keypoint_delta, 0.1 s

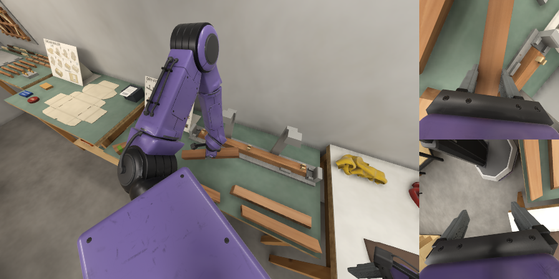R 377 507 -113, -32 93 -20, 48 34 81, 94. L -8 668 394, -16 96 23, 4 -23 97, 47. Base. Head 52 54. Camera 808, 0 81 59, 100 0 0

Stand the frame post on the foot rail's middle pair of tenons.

R500500499499500501500500501 L551467499544483525582492555 B500500500
